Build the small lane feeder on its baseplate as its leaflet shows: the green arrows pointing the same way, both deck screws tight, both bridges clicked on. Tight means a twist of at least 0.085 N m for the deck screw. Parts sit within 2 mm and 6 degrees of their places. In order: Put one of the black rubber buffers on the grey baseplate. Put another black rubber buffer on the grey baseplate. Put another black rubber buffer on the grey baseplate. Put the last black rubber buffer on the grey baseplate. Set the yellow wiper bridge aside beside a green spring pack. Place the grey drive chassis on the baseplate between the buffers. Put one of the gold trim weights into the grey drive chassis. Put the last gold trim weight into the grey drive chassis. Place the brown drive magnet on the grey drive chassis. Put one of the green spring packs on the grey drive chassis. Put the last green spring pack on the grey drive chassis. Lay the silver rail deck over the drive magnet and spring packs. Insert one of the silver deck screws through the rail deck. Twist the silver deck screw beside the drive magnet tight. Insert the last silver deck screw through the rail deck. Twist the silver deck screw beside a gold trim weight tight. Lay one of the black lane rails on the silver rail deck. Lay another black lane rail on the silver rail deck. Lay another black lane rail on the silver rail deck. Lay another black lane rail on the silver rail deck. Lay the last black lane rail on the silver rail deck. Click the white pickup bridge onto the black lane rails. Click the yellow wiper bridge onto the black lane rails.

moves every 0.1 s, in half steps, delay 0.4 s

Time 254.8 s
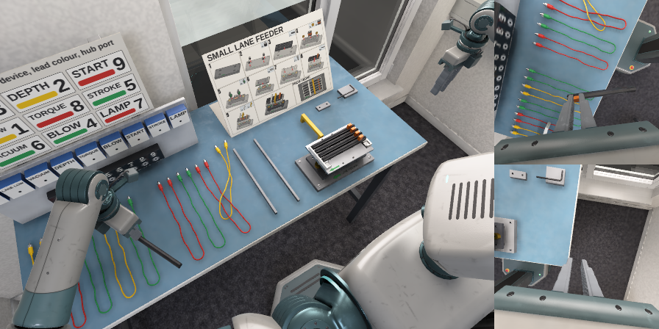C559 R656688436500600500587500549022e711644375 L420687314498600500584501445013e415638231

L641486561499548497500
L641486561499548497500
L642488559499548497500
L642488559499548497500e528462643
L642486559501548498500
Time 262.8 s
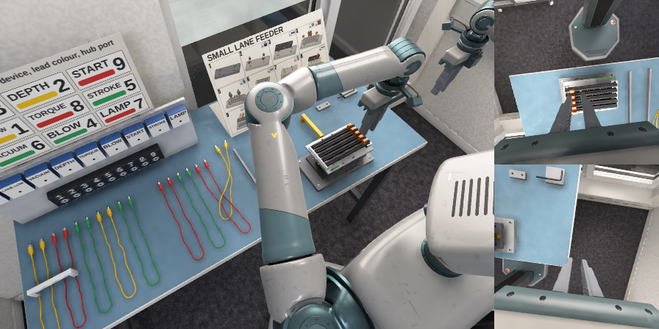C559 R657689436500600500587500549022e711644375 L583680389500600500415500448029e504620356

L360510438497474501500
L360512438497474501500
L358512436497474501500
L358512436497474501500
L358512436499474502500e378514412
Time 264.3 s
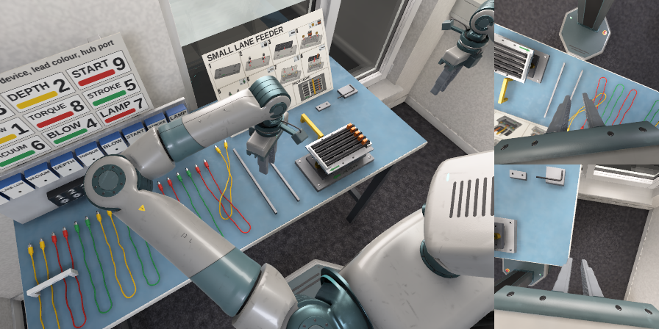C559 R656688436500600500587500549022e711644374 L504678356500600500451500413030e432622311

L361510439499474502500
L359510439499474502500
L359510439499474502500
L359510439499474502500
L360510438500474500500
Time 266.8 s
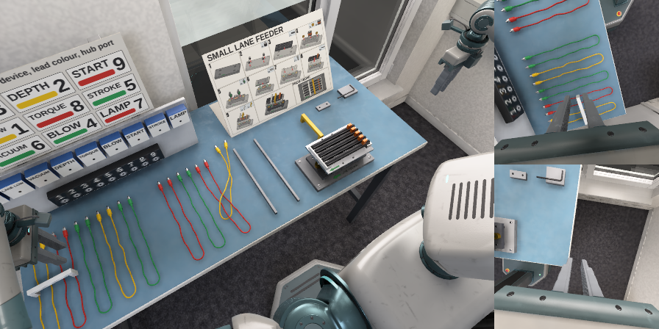C559 R656688436500600500587500549022e711644374 L368690299501600500536500407030e414642231

L466606486500494504500
L484580495
L494552498501498503500
hold
L500512500
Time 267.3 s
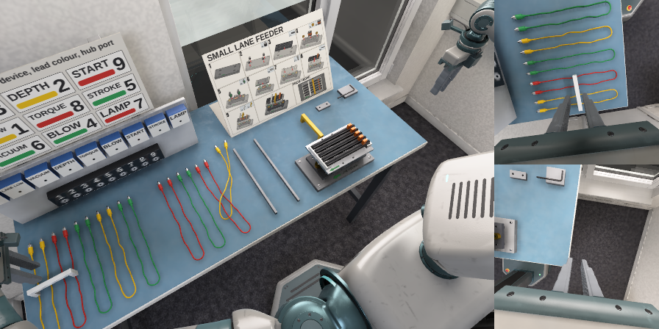C559 R656688436500600500587500549022e711644374 L347704290502600500548499412030e413645238

hold
hold
hold
L503498499
hold
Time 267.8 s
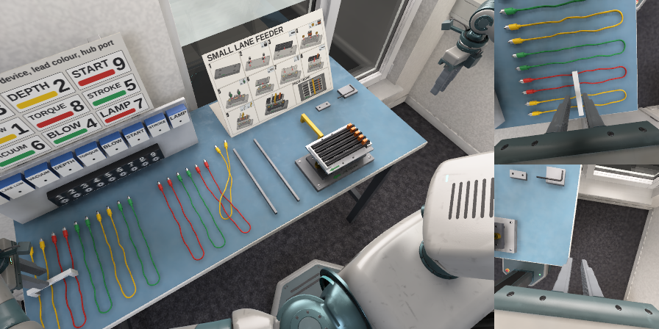C559 R656688436500600500587500549022e711644374 L345715290500600500549500413030e413648238

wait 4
L503498499
L504498500
hold
hold
hold
L503506495
L506514494
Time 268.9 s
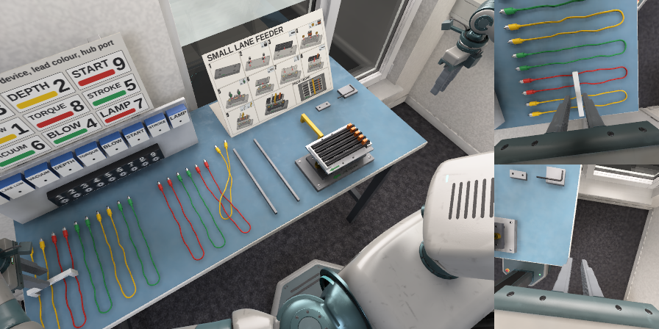C559 R656688436500600500587500549022e711644374 L345716290500600500549500413030e413648238

L507526493
L507532493500498500500
L506532494
L505526496
L504516498
hold
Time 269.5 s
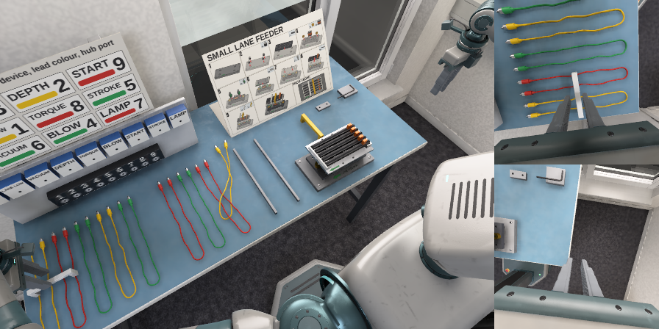C559 R656688436500600500587500549022e711644374 L346718290500600500549500413030e413649237

hold
L501498498500500500470
hold
hold
hold
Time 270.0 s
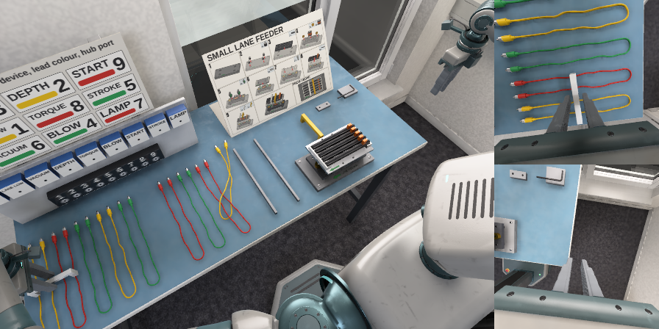C559 R656688436500600500587500549022e711644374 L347723289500600500550500413030e413650236

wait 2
L501478498
L503454499
L506416502
L516386505500498500500
L536372513500494500500
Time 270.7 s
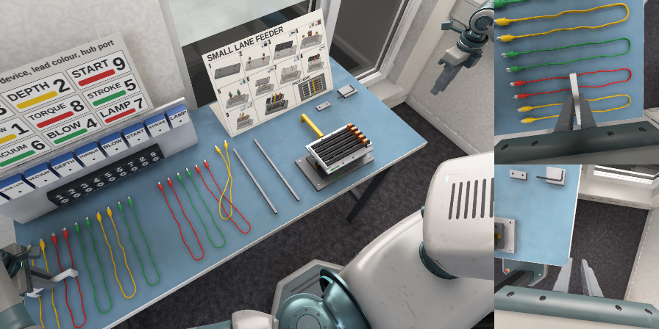C559 R656688436500600500587500549022e711644374 L347723289500600500550500413013e413650236

L559372523500488500500
L586394536500482500500e505472477
L609418545500478500500e505476477
L627446554498474499500
L636466558499472497500
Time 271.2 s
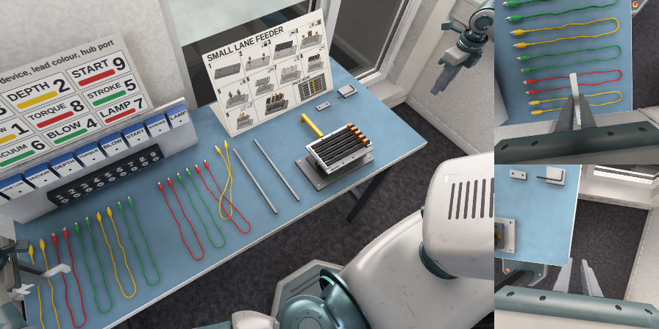C559 R656688436500600500587500549022e711644374 L348708290500600500551500414013e414646235

L640476560499472497500
L642482559500472496500
L642484559500472496500
L644484560502472497500
L644484560499472497500
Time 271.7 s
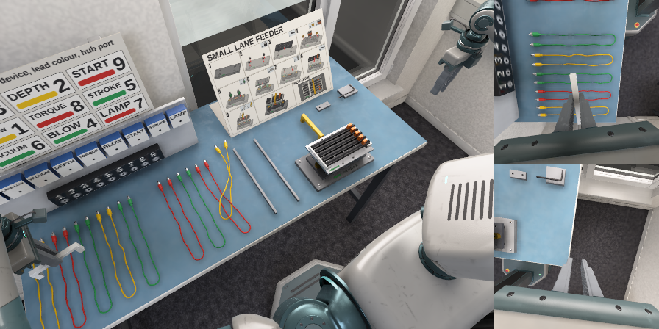C559 R656688436500600500587500549022e711645375 L368692299498600500563501422013e415642229

L643484562499472497500e493486538
L643484562499470497500
L643484562501470498500
L643486562501470498500
L643486562501472498500
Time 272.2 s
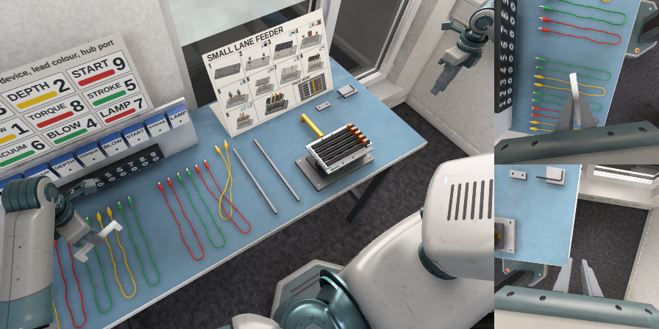C559 R656688436500600500587500549022e711645375 L395689311499600500576501435013e415642230

L642486559499472497500e494478588
L641484561499472497500e497472595
L642484559500470496500e502470603
L644484560500470496500e506468610
L643484562499470497500e511464618
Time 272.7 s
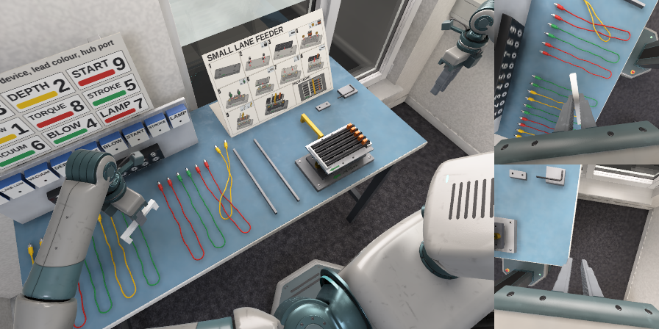C559 R656688436500600500587500549022e711644375 L422686323498600500588501452013e413639241

L641484561499472497500
L641484561501472498500
L642484559501472498500
L641484558501472498500
L641484558501472498500
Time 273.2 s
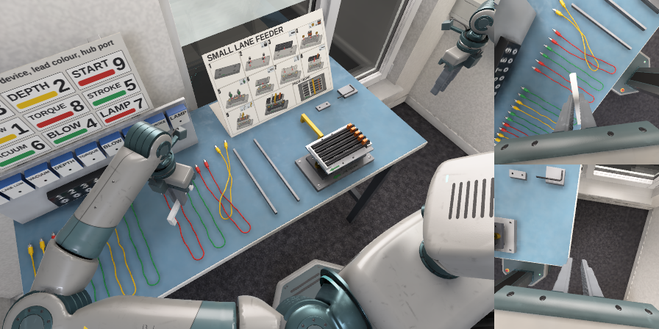C559 R656688436500600500587500549022e711644375 L449683336499600500595501470013e413633261

L638484559501472498500e559456632
L638484559501472498500
L638484559501470498500
L639484557501470498500
L638482559501472498500
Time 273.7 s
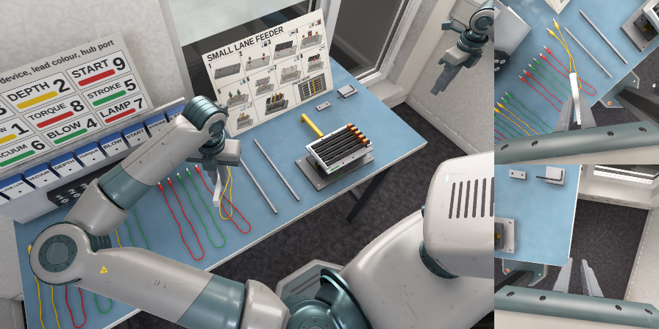C559 R656689436500600500587500549022e711644374 L476680348499600500599501488013e419626286

L638482559501472498500
L638482559501472498500e607460608
L639484557501472498500
L638484559501472498500
L638484559503472499500
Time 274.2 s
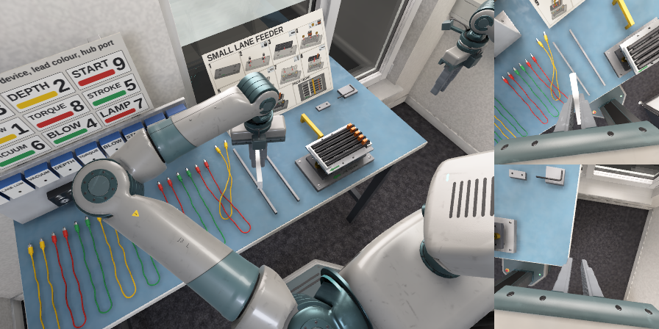C559 R656689436500600500587500549022e711644374 L503677360499600500600501508013e434617311

L638484559503472499500
L638486559503472499500
L636500558501472498500
L631522554501472498500e628500567
L612558547501476498500
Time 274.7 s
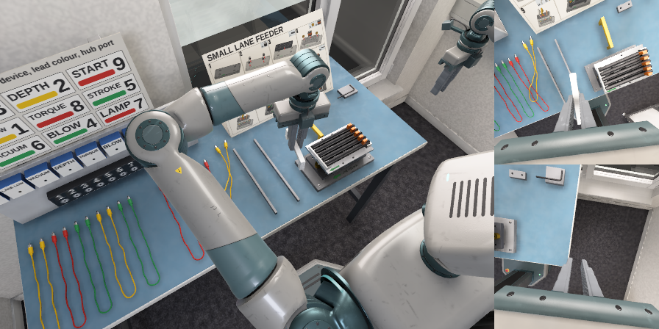C559 R656689436500600500587500549022e711644374 L530674372500600499596501527013e456610331

L590588538503482499500
L558606525503488499500
L530606512
L512582503
L504552498
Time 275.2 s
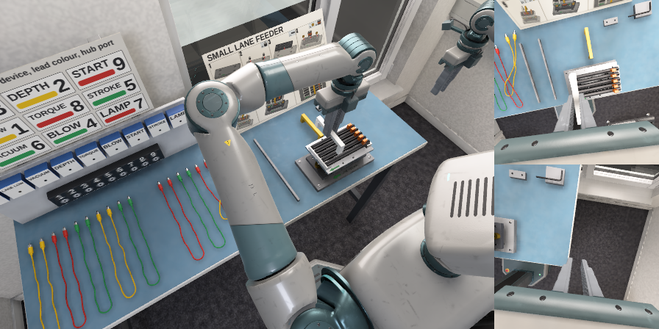C559 R657689436500600500587500549022e711644375 L556676384499600499590501544013e480608345

L499526497
L500512496
L499506497
L499502497
hold
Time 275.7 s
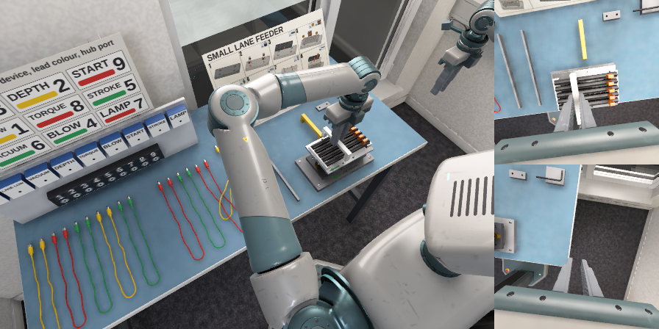C559 R656689436500600500587500549022e711644375 L563694387500600500587500549013e487617351

hold
hold
hold
L498498496
L496498495
hold
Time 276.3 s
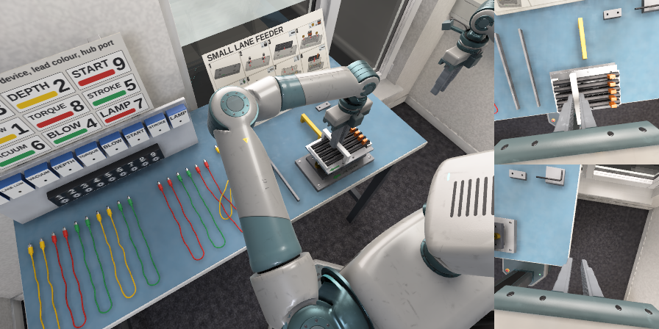C559 R656689436500600500587500549022e711644374 L564695387500600500587500549013e487618352

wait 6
L499502502
L497508505500498500500
L497514505
L499516502
L500516500
L499514497e503504502
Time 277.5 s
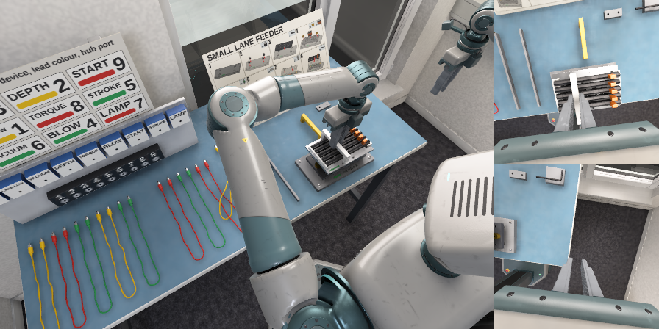C559 R656689436500600500587500549022e711644375 L563696387500600500587500549013e486618352

hold
L499504497503500499500
hold
hold
hold
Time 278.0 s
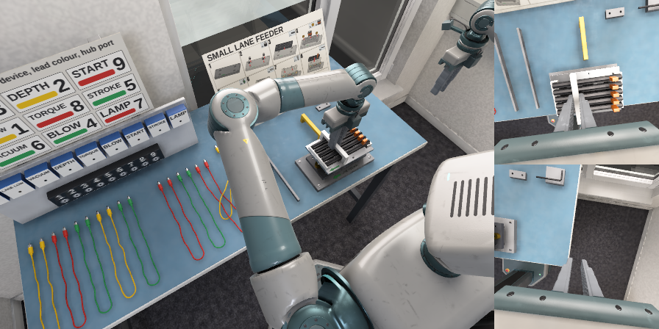C559 R656688436500600500587500549022e711644375 L563699388500600499587501550013e487620352

L499506497
L499510497
L499516497
L499520497
hold
R498498499498500499500 L498516499
L498510499
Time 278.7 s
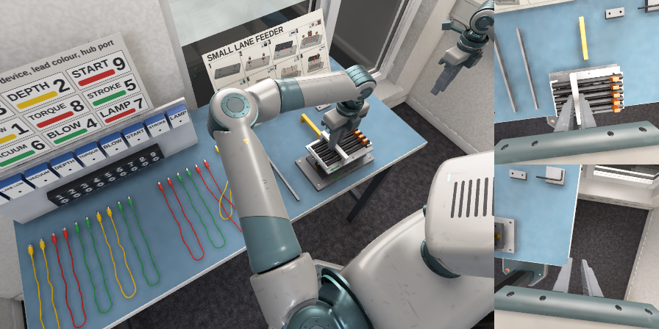C559 R656688436500600500587500549022e711644375 L563699388500600500587500550013e486620352

L498502499
L498496499
L498494499
L499492497
hold
